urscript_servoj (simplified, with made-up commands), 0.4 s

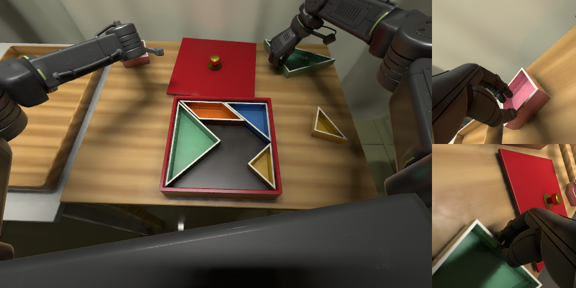R joints 85 37 -102 45 122 -68 -104, 640 -310 915, 26 -21 -94, -14 96 -25, 0, tips 13 33 103, 19 46 104, 4 46 105, -8 33 52, -18 33 46. L joints 81 25 -96 71 25 -61 73, 721 166 949, 30 25 -92, -94 -8 -33, 16, tips 13 -25 104, 20 -53 106, 6 -54 105, -8 -34 56, -18 -33 50. Torso joints 739. Base. Head -9 62. Camera 119 -11 1390, 46 -7 -88, -16 -99 0
right: servoj([1.4911, 0.6466, -1.7747, 0.7889, 2.1348, -1.1923, -1.8172])
right: rq_move(254)
right: set_thumb([0.013, 0.033, 0.103])
right: set_index([0.019, 0.046, 0.104])
right: set_middle([0.004, 0.046, 0.105])
right: set_ring([-0.008, 0.033, 0.052])
right: set_little([-0.018, 0.033, 0.046])
left: servoj([1.4058, 0.4442, -1.6748, 1.2467, 0.4390, -1.0731, 1.2679])
left: rq_move(204)
left: set_thumb([0.013, -0.025, 0.104])
left: set_index([0.020, -0.053, 0.106])
left: set_middle([0.006, -0.054, 0.105])
left: set_ring([-0.008, -0.034, 0.056])
left: set_little([-0.018, -0.033, 0.050])
set_torso([0.739])
set_base([0.000, 0.000, 0.0000])
set_head([-0.1566, 1.0804])

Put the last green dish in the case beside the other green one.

right: servoj([1.5227, 0.6627, -1.7733, 0.8224, 2.1246, -1.2098, -1.7877])
right: rq_move(255)
right: set_thumb([0.015, 0.047, 0.098])
right: set_index([0.018, 0.042, 0.102])
right: set_middle([0.005, 0.039, 0.101])
right: set_ring([-0.008, 0.033, 0.049])
right: set_little([-0.018, 0.034, 0.044])
left: servoj([1.4060, 0.4456, -1.6749, 1.2493, 0.4384, -1.0741, 1.2688])
left: rq_move(205)
left: set_thumb([0.013, -0.024, 0.105])
set_base([0.000, 0.000, -0.0001])
set_head([-0.1596, 1.0799])
